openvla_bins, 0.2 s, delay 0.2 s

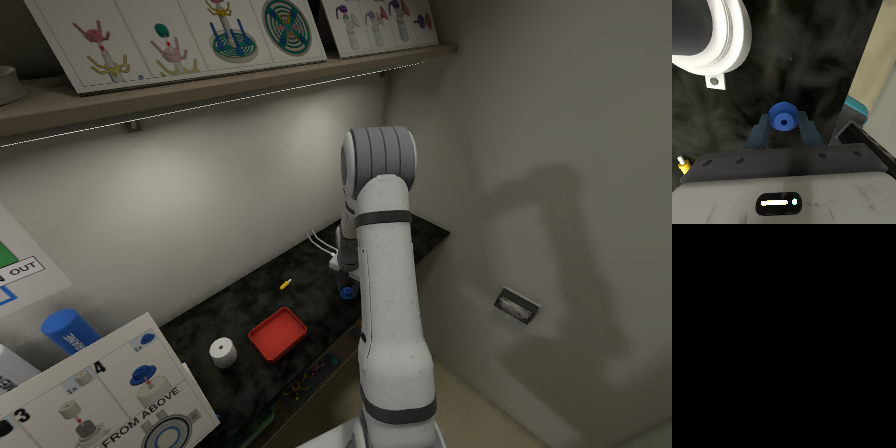R 37 212 880, 0 79 61, 84 34 -43, 40. Base. Camera 726, 0 -79 -61

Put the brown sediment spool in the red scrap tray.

128 106 115 128 128 128 176 128 128 128
